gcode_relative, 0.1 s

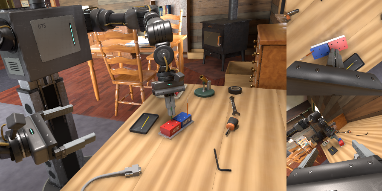R 562 -319 198, 31 95 -7, 90 -31 -31, 110. L 651 20 73, 18 -18 -97, -71 -71 0, 2. Camera 968 -612 460, -52 75 -40, 84 53 -10

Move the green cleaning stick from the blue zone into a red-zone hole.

T2 G91 G1 X0.1 Y0.1 Z-1.4 A0.0 B0.0 C0.0 S0.2
